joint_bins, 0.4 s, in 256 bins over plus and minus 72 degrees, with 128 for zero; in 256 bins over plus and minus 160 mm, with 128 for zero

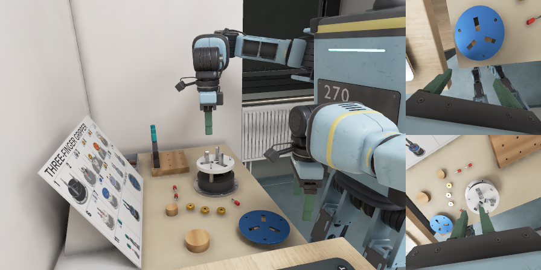R joints 110 41 -104 107 -82 82 -98, 426 -189 219, 0 0 -100, -31 -95 0, 26. L joints 79 31 -93 127 -110 89 -109, 284 91 96, 0 0 -100, -41 -91 0, 95. Torso joints 520. Base. Camera 663 553 473, -26 -91 -33, -96 29 -4

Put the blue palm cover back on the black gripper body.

132 111 128 110 136 128 198 61 128 128 128 127 128 128 127 219 128 128 128 128
